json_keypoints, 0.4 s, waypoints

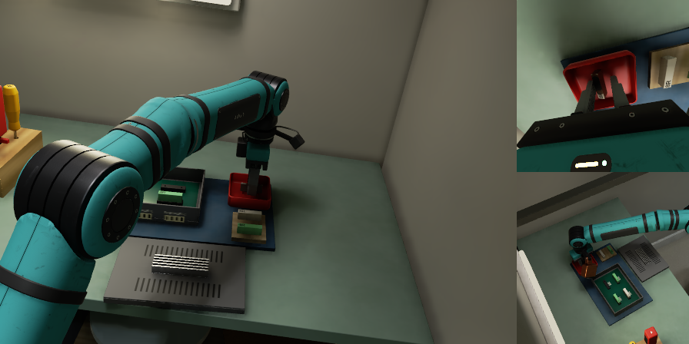R 785 -586 39, -1 0 -100, -97 24 1, 28. Camera -189 -276 653, 83 -27 -49, -24 -96 12
{"arm": {"points": [786.1, -587.0, 158.8, 808.4, -592.1, 38.6, 762.0, -580.8, 39.0]}}

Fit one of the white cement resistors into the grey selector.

{"arm": {"points": [734.7, -571.7, 197.0, 757.7, -577.3, 76.9, 711.1, -566.4, 77.0]}}
